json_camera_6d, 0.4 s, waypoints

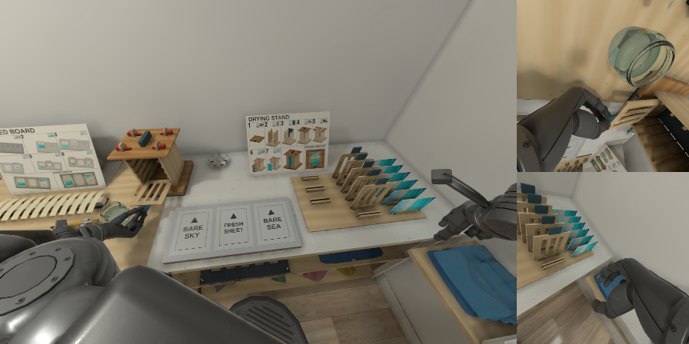R 453 143 420, 0 69 72, 84 -39 38, 34, tips 15 22 125, 23 71 125, 6 71 126, -10 40 66, -21 39 60. L -457 150 672, 44 -60 66, 1 -74 -67, 0, tips 15 -38 124, 23 -53 125, 6 -53 125, -11 -43 56, -21 -39 53. Base. Head 23 46. Camera 666, 0 -70 -72
{"right": {"position": [0.453, 0.143, 0.420], "rotation": [-0.546, -0.604, 0.580, 0.838, -0.392, 0.380], "gripper": 0.034, "thumb": [0.015, 0.022, 0.125], "index": [0.023, 0.071, 0.125], "middle": [0.006, 0.071, 0.126], "ring": [-0.010, 0.040, 0.066], "little": [-0.021, 0.039, 0.060]}, "left": {"position": [-0.457, 0.150, 0.672], "rotation": [-0.896, -0.303, 0.323, 0.006, -0.738, -0.675], "gripper": 0.000, "thumb": [0.015, -0.038, 0.124], "index": [0.023, -0.053, 0.125], "middle": [0.006, -0.053, 0.125], "ring": [-0.011, -0.043, 0.056], "little": [-0.021, -0.039, 0.053]}, "base": [0.000, 0.000, 0.000], "head": [0.402, 0.800]}

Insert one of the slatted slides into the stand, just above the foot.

{"right": {"position": [0.453, 0.143, 0.420], "rotation": [-0.540, -0.607, 0.583, 0.841, -0.388, 0.376], "gripper": 0.034, "thumb": [0.015, 0.022, 0.125], "index": [0.023, 0.071, 0.125], "middle": [0.006, 0.072, 0.126], "ring": [-0.010, 0.040, 0.065], "little": [-0.022, 0.040, 0.059]}, "left": {"position": [-0.462, 0.113, 0.739], "rotation": [-0.899, -0.325, 0.294, 0.096, -0.801, -0.591], "gripper": 0.000, "thumb": [0.016, -0.057, 0.117], "index": [0.021, -0.042, 0.120], "middle": [0.006, -0.045, 0.121], "ring": [-0.011, -0.043, 0.055], "little": [-0.021, -0.039, 0.054]}, "base": [0.000, 0.001, 0.000], "head": [0.402, 0.800]}
